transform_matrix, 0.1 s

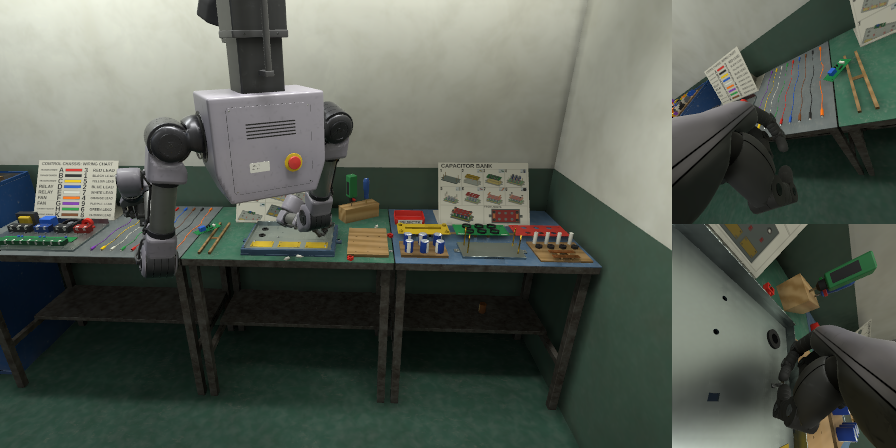R 454 -391 811, -34 -30 -89, 49 -87 10, 0, tips 16 37 108, 22 55 109, 5 43 68, -12 41 60, -27 38 55. L 460 310 1007, 0 0 -100, -100 0 0, 8, tips 15 -30 108, 22 -63 110, 5 -43 74, -11 -40 66, -27 -37 59. Base. Camera -1066 326 1599, 82 -41 -40, -46 -89 -1
right matrix: 0.802 0.491 -0.341 0.454 0.402 -0.865 -0.299 -0.391 -0.442 0.103 -0.891 0.811; gripper: 0.000; thumb: 0.016 0.037 0.108; index: 0.022 0.055 0.109; middle: 0.005 0.043 0.068; ring: -0.012 0.041 0.060; little: -0.027 0.038 0.055
left matrix: -0.002 -1.000 0.001 0.460 -1.000 0.002 -0.001 0.310 0.001 -0.001 -1.000 1.007; gripper: 0.008; thumb: 0.015 -0.030 0.108; index: 0.022 -0.063 0.110; middle: 0.005 -0.043 0.074; ring: -0.011 -0.040 0.066; little: -0.027 -0.037 0.059
base: 0.000 0.000 0.000

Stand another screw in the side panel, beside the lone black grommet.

right matrix: 0.792 0.496 -0.355 0.454 0.398 -0.861 -0.317 -0.390 -0.463 0.109 -0.880 0.811; thumb: 0.016 0.039 0.107; index: 0.022 0.053 0.108; ring: -0.011 0.041 0.060
left gripper: 0.009
